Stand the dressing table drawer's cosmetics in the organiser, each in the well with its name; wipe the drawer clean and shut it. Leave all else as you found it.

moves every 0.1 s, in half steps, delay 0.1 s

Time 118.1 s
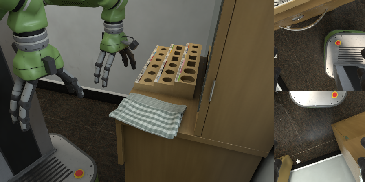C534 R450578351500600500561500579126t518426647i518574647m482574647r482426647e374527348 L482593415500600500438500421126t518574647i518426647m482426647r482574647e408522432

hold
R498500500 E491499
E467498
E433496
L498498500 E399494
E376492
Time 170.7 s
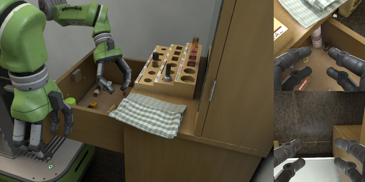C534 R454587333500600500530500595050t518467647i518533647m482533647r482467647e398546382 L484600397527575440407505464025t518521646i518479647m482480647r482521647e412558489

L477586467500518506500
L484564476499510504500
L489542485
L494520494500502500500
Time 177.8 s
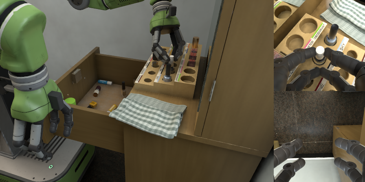C534 R454587333500600500530500595050t518467647i518533647m482533647r482467647e398546382 L526576408514577437403500478007t518512646i518489646m482496646r482506646e447542477

hold
Lt500486493i500523488m500520488r500480489
Lt500494498i500509497m500508497r500492497
Lt500501500i500499500m500499500r500501500
Lt500501500i500499500m500499500r500501500
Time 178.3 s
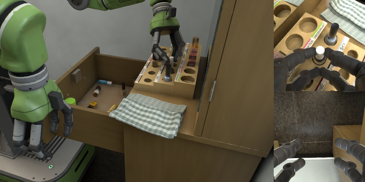C534 R454587333500600500530500595050t518467647i518533647m482533647r482467647e398546382 L526576408515577437403500478009t518513646i518488647m482496646r482507646e447542477

Lt500502500i500499500m500499500r500501500
Lt500502500i500498500m500498500r500502500
Lt500505500i500495500m500494500r500506500
Lt500506500i500494500m500488500r500509500
Lt500503500i500496500r500508500
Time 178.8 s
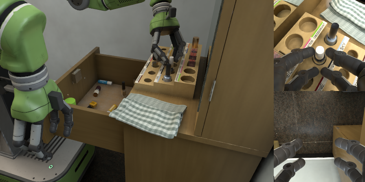C534 R454587333500600500530500595050t518467647i518533647m482533647r482467647e398546382 L526576408514577437403500478018t518518646i518484647m482491646r482511646e447542477

Lr500506500
Lt500499500
hold
Lm500499500
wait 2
L494482514t500505500i500495500m500494500r500505501
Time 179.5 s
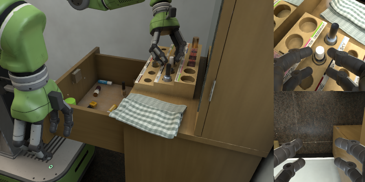C534 R454587333500600500530500595050t518467647i518533647m482533647r482467647e398546382 L526576408515577437403500478022t518519647i518481647m482481647r482519646e447542477

L484466524500504500500t500511500i500489500m500489500r500511501
L455460516499514498500t500511500i500488500m500488500r500512500
L422468499497528497500
L402490489494544494500
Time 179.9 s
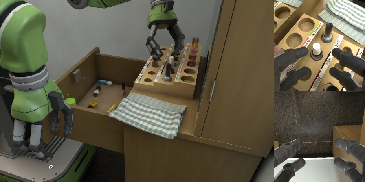C534 R454587333500600500530500595050t518467647i518533647m482533647r482467647e398546382 L522571410513576437402501481040t518528647i518473647m482472647r482527647e445542479

L397514486493556492500
L400536488494562494500
L404546488494562495500
L407556490496560499500
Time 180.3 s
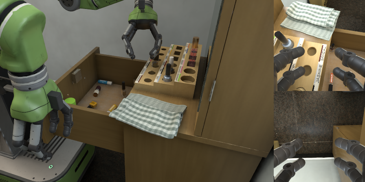C534 R454587333500600500530500595050t518467647i518533647m482533647r482467647e398546382 L502572408494574433401507516047t518531647i518469647m482468647r482531646e437545481

L409560491500556500500
L412564492503554501500
L414566494505552503500
L417568495507550502500
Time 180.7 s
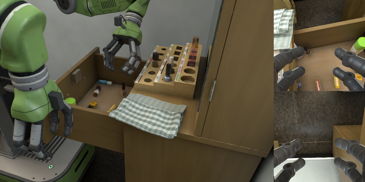C534 R454587333500600500530500595050t518467647i518533647m482533647r482467647e398546382 L483585406469573440415508553047t518531647i518468647m482468647r482531646e434547480

L417570497507548502500
L420570498507544502500
L422570499506540500500
L427568500506532500500
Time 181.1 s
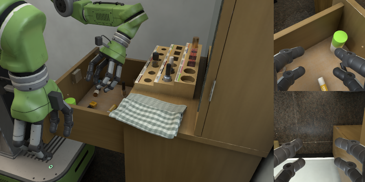C534 R454587333500600500530500595050t518467647i518533647m482533647r482467647e398546382 L465599405450575457438504578047t518531647i518468647m482468647r482531646e433549476

L434560502504522501500
L451546505503512501500
L468530504500506500500
L484514503
